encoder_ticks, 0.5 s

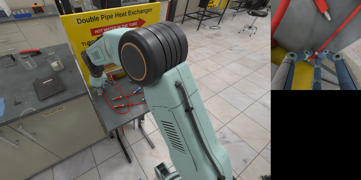R joints -10 25 86 -4 47 -88, 568 91 948, 20 2 -98, -17 99 -2, 10, tips 0 -17 146, 10 8 143, -2 9 141. Torso joints 214. Base. Head -31 46. Camera 44 168 1462, 59 -36 -72, -52 -86 0
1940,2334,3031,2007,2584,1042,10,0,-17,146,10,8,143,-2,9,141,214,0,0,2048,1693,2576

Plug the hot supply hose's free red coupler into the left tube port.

1938,2314,3044,2008,2591,1043,0,0,0,138,-4,-2,134,7,-3,133,214,0,0,2048,1693,2576
